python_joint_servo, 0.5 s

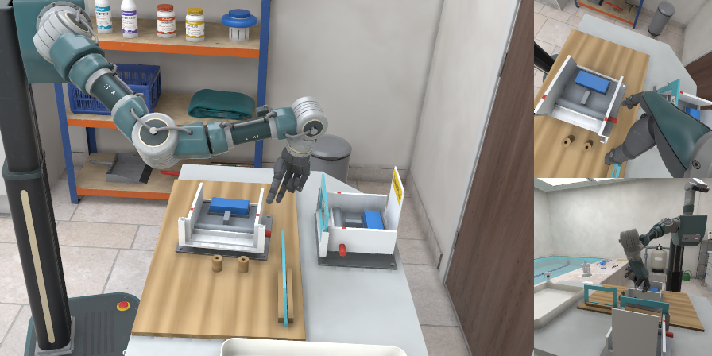R joints 48 47 -25 63 64 -110 -58, 507 -423 155, -43 -32 -85, 36 80 -48, 96, tips 15 -8 124, 24 102 125, 7 105 125, -10 40 66, -22 39 60. Torso joints 812. Base. Camera 189 -1514 874, 23 83 -51, 97 -24 5
arm.servo_j([0.834, 0.827, -0.439, 1.105, 1.122, -1.912, -1.020])
arm.gripper.move(0.096)
arm.move_thumb(0.015, -0.008, 0.124)
arm.move_index(0.024, 0.102, 0.125)
arm.move_middle(0.007, 0.105, 0.125)
arm.move_ring(-0.010, 0.040, 0.066)
arm.move_little(-0.022, 0.039, 0.060)
torso.move(0.812)
base.move(0.000, 0.000, 0.000)

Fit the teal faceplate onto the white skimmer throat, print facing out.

arm.servo_j([0.353, 1.086, -0.091, 1.439, 1.184, -1.400, -0.634])
arm.gripper.move(0.048)
arm.move_thumb(0.015, 0.019, 0.124)
arm.move_index(0.024, 0.078, 0.126)
arm.move_middle(0.007, 0.080, 0.125)
arm.move_ring(-0.010, 0.040, 0.065)
arm.move_little(-0.021, 0.039, 0.059)
torso.move(0.813)
